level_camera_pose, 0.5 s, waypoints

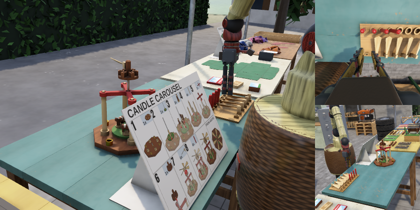R 328 367 1120, 6 100 -6, 45 2 89, 26. Base. Camera 500, 2 38 93, 100 -5 0
R582592530506600494545502589026 B500500500

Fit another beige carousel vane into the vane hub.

R595603536508600495540501592026
